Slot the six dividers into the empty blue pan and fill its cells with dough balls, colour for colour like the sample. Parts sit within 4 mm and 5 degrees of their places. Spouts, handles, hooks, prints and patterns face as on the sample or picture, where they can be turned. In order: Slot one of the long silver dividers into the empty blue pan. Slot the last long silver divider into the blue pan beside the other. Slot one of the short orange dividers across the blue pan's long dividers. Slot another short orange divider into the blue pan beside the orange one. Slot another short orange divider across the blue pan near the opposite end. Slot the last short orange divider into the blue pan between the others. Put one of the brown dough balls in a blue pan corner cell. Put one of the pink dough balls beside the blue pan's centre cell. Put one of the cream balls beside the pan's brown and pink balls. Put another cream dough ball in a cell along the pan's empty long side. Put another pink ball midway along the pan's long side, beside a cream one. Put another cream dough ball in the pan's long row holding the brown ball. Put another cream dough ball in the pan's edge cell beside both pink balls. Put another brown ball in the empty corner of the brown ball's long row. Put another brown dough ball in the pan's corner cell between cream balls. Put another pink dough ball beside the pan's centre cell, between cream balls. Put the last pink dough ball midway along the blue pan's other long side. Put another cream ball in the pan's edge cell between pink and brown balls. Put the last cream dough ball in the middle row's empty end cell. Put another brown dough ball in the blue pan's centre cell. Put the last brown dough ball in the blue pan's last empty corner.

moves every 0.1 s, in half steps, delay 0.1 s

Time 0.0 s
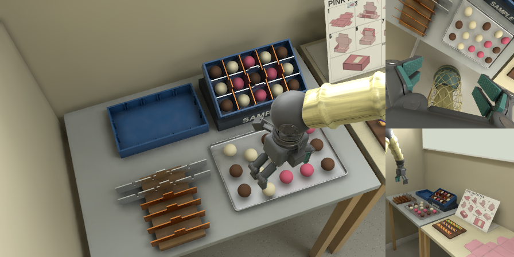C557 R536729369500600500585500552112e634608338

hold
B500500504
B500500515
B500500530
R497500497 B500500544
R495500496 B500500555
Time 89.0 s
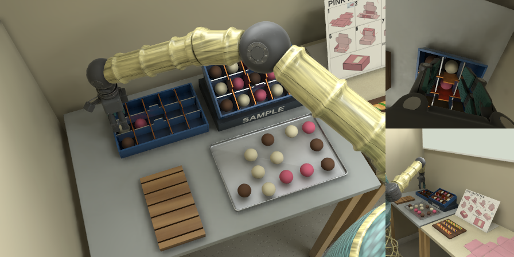C557 R425783445499600500477499597053e534672422

R604494476500532500500
R606498475498536499500
R609500473498538499500
R606500477498538499500
R604500476499538497500e548438488
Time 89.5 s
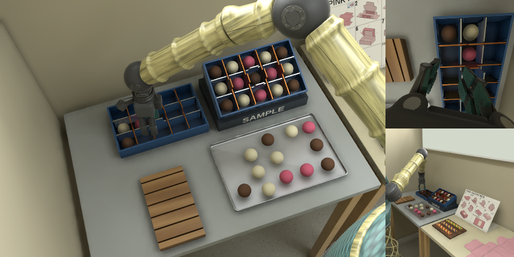C557 R450782440498600501506499600053e547653422

R602500475499538497500
R600500477499538497500
R601500477499538497500
R601500477498538499500
R604498476498536499500
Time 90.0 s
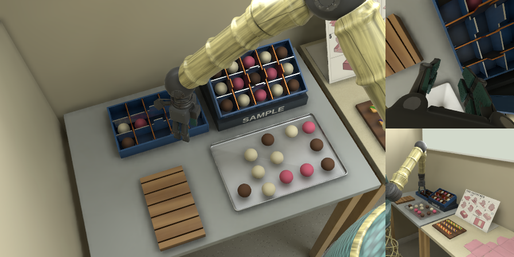C557 R479782433499600501541500591053e559636416

R606498477499536497500
R606500477501536498500
R606502475501534498500
R604504476499530497500e534466477
R597510478498526499500e529476486
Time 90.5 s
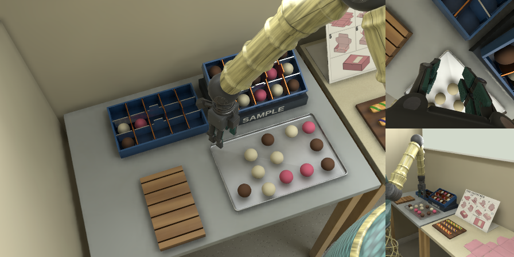C557 R508782427499600501570500572053e569622406

R572528485498516499500e506494495
R545542489501506498500e482512505
R521542494e472520508
R504530499e475518507
R500516500e486512504
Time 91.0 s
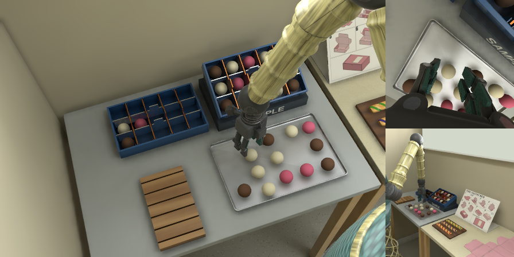C557 R525791423499600500579500562053e568622406

Re496504501
hold
hold
R498514499
R498528499
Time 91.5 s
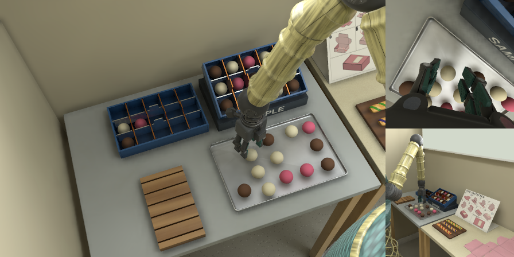C557 R525793423499600500579500562053e567624406

R498534499
R500534500
R500524500
R500512500
hold
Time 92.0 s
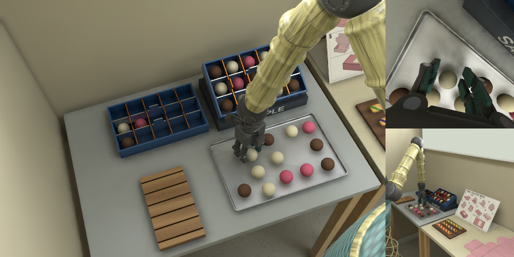C557 R525801423499600500579500562053e561629408

R501500498
R501500498500500500485
hold
R500498500
hold
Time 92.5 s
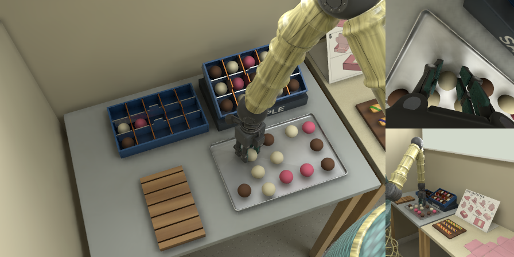C557 R525801423499600500579500562040e560629408

R500496500
R500488500
R501472498
R501448498
R500426500500502500500
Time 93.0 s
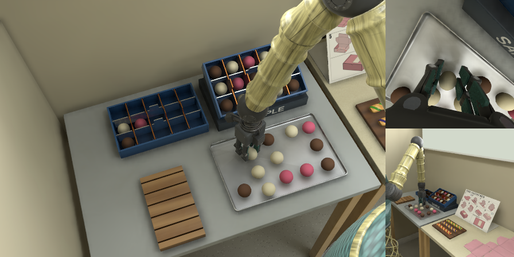C557 R525798423499600500579500562038e563627407

R494408505
R487400508500502500500
R469410524
R450428541498502499500
R431458558498504499500e504512526
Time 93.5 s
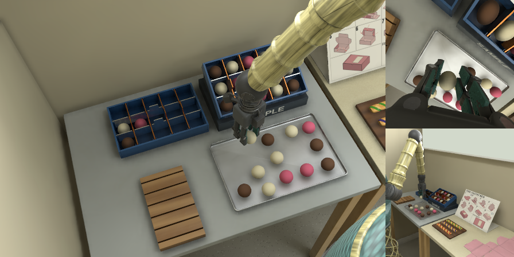C557 R522774425499600501579500561038e580614400

R420486567e475530538
R415498570500502500500e458542539
R415500570500504500500e455544536
R415500570e456548534
R415502570502502501500e454550534
